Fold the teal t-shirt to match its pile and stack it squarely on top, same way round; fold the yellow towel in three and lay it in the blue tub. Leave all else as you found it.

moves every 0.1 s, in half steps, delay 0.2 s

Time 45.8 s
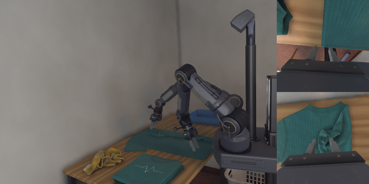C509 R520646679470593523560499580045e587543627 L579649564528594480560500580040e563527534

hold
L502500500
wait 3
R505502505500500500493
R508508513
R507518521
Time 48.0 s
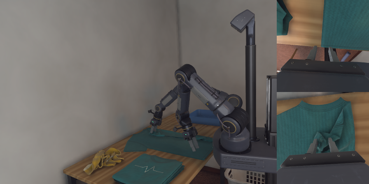C509 R519657684469593522559500580037e585552634 L579649564528594480560500580040e563527534

hold
hold
R502498498500500500492
hold
hold
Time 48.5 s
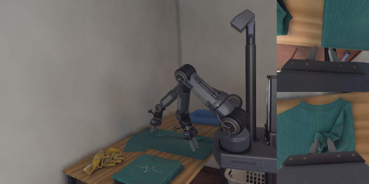C509 R519657684470593522560500580024e585552634 L579649564528594480560500580040e563527534

hold
R500498498500500500492
hold
hold
hold
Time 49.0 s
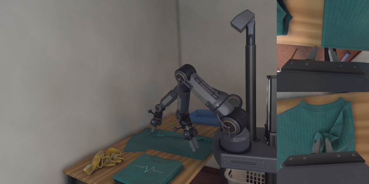C509 R519657684470593522560500580014e585552634 L579649564528594480560500580040e563527534

R502498498500500500493
R502498498500500500493
hold
hold
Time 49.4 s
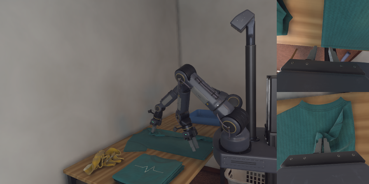C509 R519657684470593522560500580006e585552634 L579649564528594480560500580040e563527534

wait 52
R498490498
R496484497498500502500
R495476495493500503500
R493472493492500503500
R491468491491500505500
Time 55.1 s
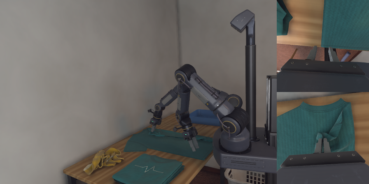C509 R519655684469593520560503580006e586551634 L579649564528594480560500580040e563527534

R490470486491500505500
R488474484489500504500
R483480481487500506500
R483486481485500508500
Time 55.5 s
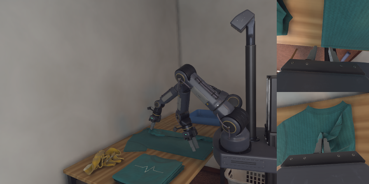C509 R516649682466593514560509580006e588549636 L579649564528594480560500580040e563527534

R485494482485498508500
R485498480485498508500
R483498477485500508500
R483498475485500508500
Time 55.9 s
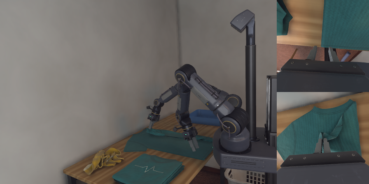C509 R513648678461592504558521578006e590550640 L579649564528594480560500580040e563527534

R483498477485498508500
R485498482489498508500
R488498484491500505500
R496498489495500503500
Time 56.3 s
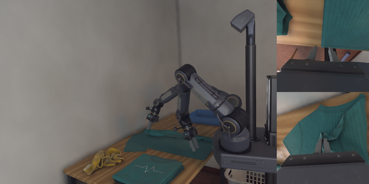C509 R509648674457590494556532576006e591552643 L579649564528594480560500580040e563527534

hold
hold
hold
hold
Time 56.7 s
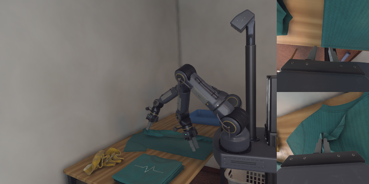C509 R508648673455589492556534575006e591552644 L579649564528594480560500580040e563527534

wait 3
R501500496505500495500
R499504496512500490500
R495506493518500485500
R497508495525500483500
R497510495527500482500
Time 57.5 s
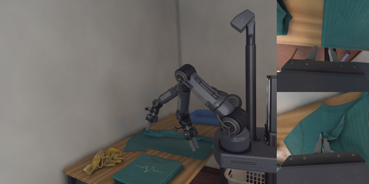C509 R508649673461592499558525577006e588553639 L579649564528594479560500580040e563527534

R497510495527500480500
R496510497527500480500
R498510498527502480500
R498510498527502480500
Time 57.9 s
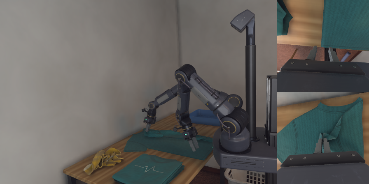C509 R507651672474595516560502580006e580555627 L579649564528594480560500580040e563527534

R497510495527500480500
R499512496527500480500
R499514496527500480495
R498514498527500480500
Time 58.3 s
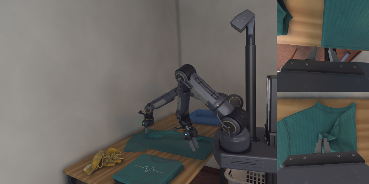C509 R506654672488593535559479578005e574563616 L579649564528594480560500580040e563527534

R498512498527500480500
R500508498522500485500
R502506498516500488500
R502504498509500493500
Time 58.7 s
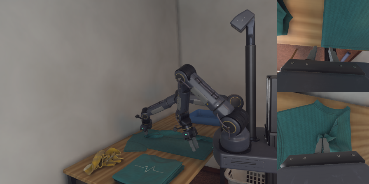C509 R505657671500586551554457572004e570574609 L579649564528594480560500580040e563527534

hold
hold
hold
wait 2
R502498500
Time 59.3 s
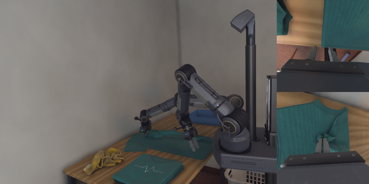C509 R505657671503584554553453570004e569577608 L579649564528594480560500580040e563527534

hold
hold
R502500500
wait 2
R502498498500500500519
R502496498
R503494496
R501490496
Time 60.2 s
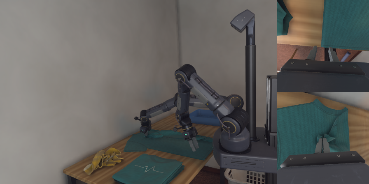C509 R505658672503584554553453571004e569577608 L579649564528594480560500580040e563527534

R499488496
R499490496500498502500
R501492496
hold
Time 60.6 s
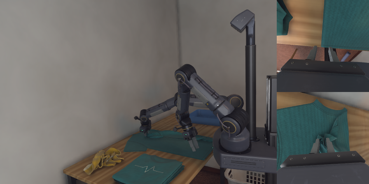C509 R505656671503584554553453571023e569576608 L579649564528594480560500580040e563527534

hold
hold
hold
R497490493497500504518e501496492
R494478485495498509500e503474490
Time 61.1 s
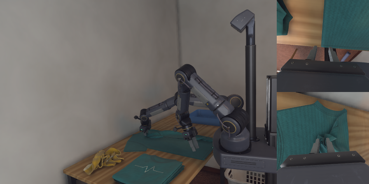C509 R505656671502584554553453571023e569575607 L579649564528594480560500580040e563527534

R493458479490496515500e510446487
R497446477485494518500e517426494
R501436478483492520500e528410504
R508438475481488519500e534408513
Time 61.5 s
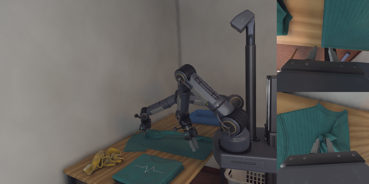C509 R503650668494587550554461574034e571565605 L579649564528594480559500580040e563527534

R512434473481488519500e542408516
R514430472481488517500e546414517
R516430472484490516500
R517428470484490514500
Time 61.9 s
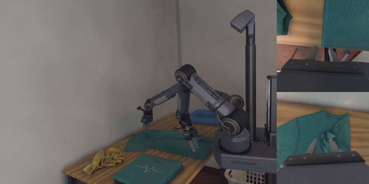C509 R505637663479591537553479582041e580545607 L579649564528594480560500580040e563527534

R518428472486490514500
R518432474486490512500
R513444480489492508500
R510458485493496507500
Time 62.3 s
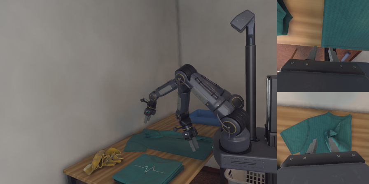C509 R508623657467591525548493588041e591531611 L579649564528594480559500580040e563528534

R507478491
hold
hold
hold
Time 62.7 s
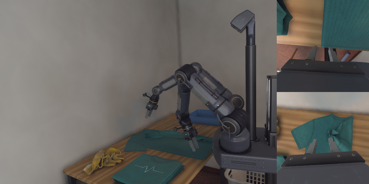C509 R510616655462591520545499589041e595527612 L579649564528594480559500580040e563528534

R509512507498502498460
R520528517497504495500
R532550529495508493500
R539564536493510491500
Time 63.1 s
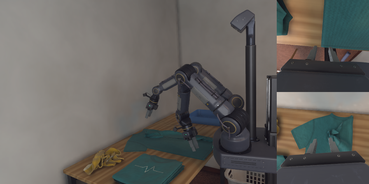C509 R511617656464591520546499589041e595528614 L579649564528594480560500580040e563528534

R543572539494512489500
R543572539494512489500
R543570539493512491500
R543568539493512491500
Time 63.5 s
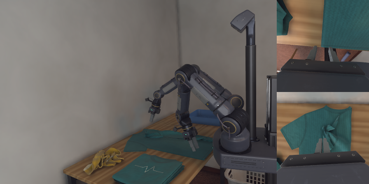C509 R518631663471594518552500585000e592533620 L579649564528594480560500580040e563527534

R536556534495510491500
R525538522497506493500
R513518510498504498500
hold
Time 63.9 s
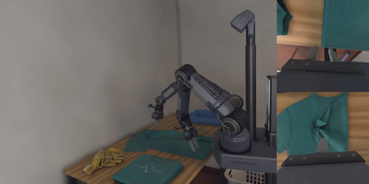C509 R526644671479596516559500581000e589539625 L579649564528594480560500580040e563527534

hold
hold
hold
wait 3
R489498494500494502526
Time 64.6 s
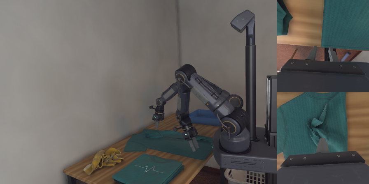C509 R527645672479597515560500580000e589540626 L579649564528594480560500580040e563527534

R475498490501488504500
R460498486503480507500
R450498485505474509500
R444500484505470509500
R448504484504468511500
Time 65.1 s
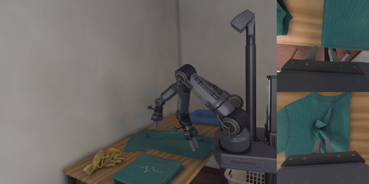C509 R519645669474595514549501587026e588542627 L579649564528594480560500580040e563527534

R455508489505472509500
R462514498505478509500
R468528499503486505500
R477540505
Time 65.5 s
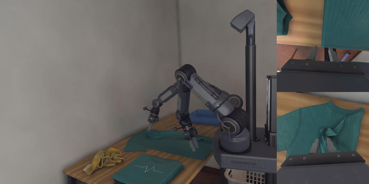C509 R510647667466594511532500595026e586547631 L579649564528594480560500580040e563527534

R486542502
R493530503
R498514500500500502500
R500504498
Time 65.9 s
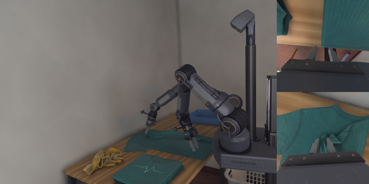C509 R505655668465593511528500596026e583555632 L579649564528594480560500580040e563527534

hold
hold
R502498498
hold
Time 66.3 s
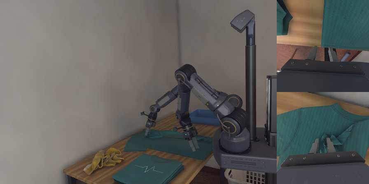C509 R505656668464593510528500596026e583555633 L579649564528594480560500580040e563527534

hold
hold
R502498498500500500492
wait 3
R500498498500500500494
hold
hold
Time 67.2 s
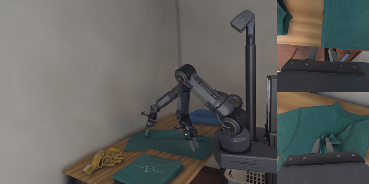C509 R505656668464593510528500596013e583555633 L579649564528594480560500580040e563527534

R502498500500500500488
hold
hold
hold
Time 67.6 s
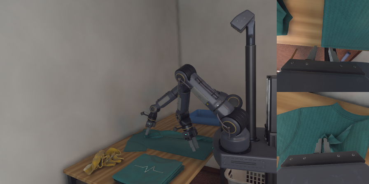C509 R505656668464593510528500596002e583555633 L579649564528594480560500580040e563527534

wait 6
R502488498502502500500
R502476500502504500500
R504464503500508500500
R507456507500510500500
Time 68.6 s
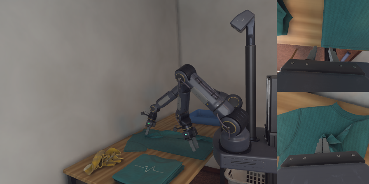C509 R505654668464593511530500596002e583554632 L579649564528594480560500580040e563527534

R510454512500510500500
R512454514502508500500
R514456514502510500500
R514456516500512500500
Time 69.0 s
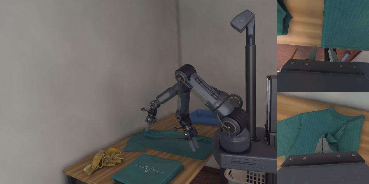C509 R507645671465593514536500593002e585548631 L579649564528594480560500580040e563527534

R517460519500512500500
R521462523500512500500
R523464524500510500500
R525464526500510500500e510482497
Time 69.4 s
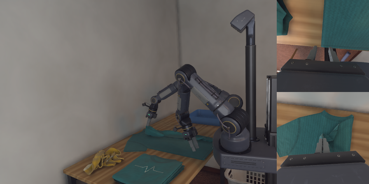C509 R510637675466593517543500590002e588543630 L579649564528594480560500580040e563527534

R526468526500510500500
R525466524500512500500
R525466526500512500500
R525466526500514500500
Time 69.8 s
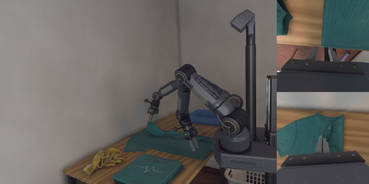C509 R515631681467593519550500587002e591539630 L579649564528594480560500580040e563527534

R526470528500516500500
R526468528500518500500
R526468528502520500500
R525468526502520500500
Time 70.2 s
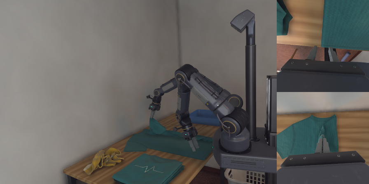C509 R521624687470593522560500580002e594536630 L579649564528594480560500580040e563527534

R526470526500520500500
R525472526500518500500
R521478521500514500500
R514482514500510500500
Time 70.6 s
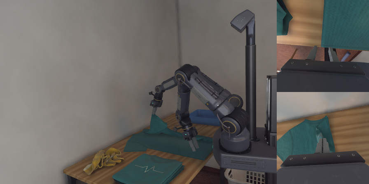C509 R525619693473593526570500572002e596534629 L579649564528594480560500580040e563527534

R509488507500506500500
hold
R502498498
hold
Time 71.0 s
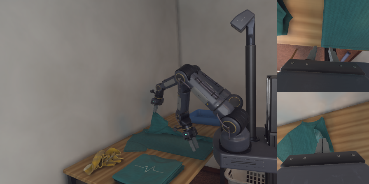C509 R527617695474593527573500569002e596533629 L579649564528594480560500580040e563527534

hold
hold
hold
R501500496
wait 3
R502496498
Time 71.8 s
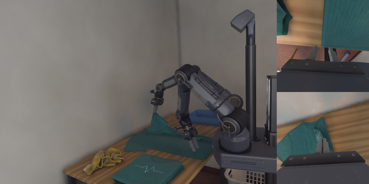C509 R527617695474593527573500569002e596533629 L579649564528594480560500580040e563527534

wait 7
R505492505500502500500
R510486512500504500500
R519476521500508500500
R522472528500508500500
R526470532502510500500
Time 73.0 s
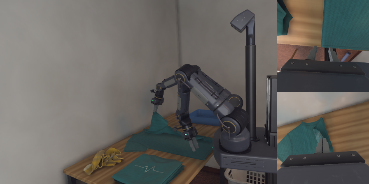C509 R528615696475593528574500567002e597532630 L579649564528594480560500580040e563527534

R528472532502510500500
R528474532500510500500
R528480532500510500500
R527486534500512500500
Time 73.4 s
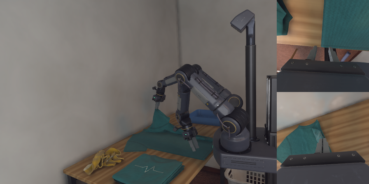C509 R533609703476592530578500562002e600531632 L579649564528594480560500580040e563527534

R529492537500512500500
R531494537500512500500
R531498537500512500500
R531496537500512500500
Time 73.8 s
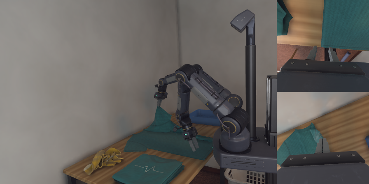C509 R539607712479593531584500555002e601532635 L579649564528594480560500580040e563527534

R531498535500510500500
R524498528502508500500
R519498521502508500500
R511496510
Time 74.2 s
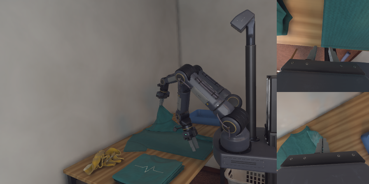C509 R545607719481593532587500549002e602534639 L579649564528594480560500580040e563527534

hold
hold
R500498498
hold
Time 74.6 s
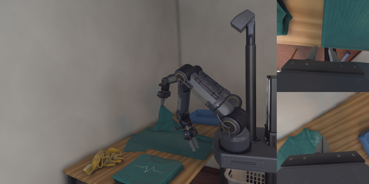C509 R546607721482593533588500547002e602534639 L579649564528594479560500580040e563527534

hold
hold
hold
hold
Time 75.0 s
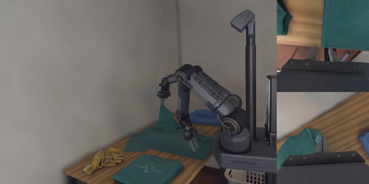C509 R546607721482593533588500547002e602534640 L579649564528594479560500580040e563527534

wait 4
R497496490500496500500
R492494483498488498500
R486492472498480498500
R483494465496476497500
R478496458496474499500
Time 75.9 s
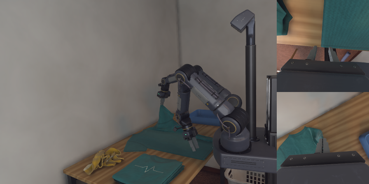C509 R544607717480593531583499556002e603534639 L579649564528594479560500580040e563527534

R478496458496474497500
R478498458499474496500
R479500463499474492500
R481504467501474490500
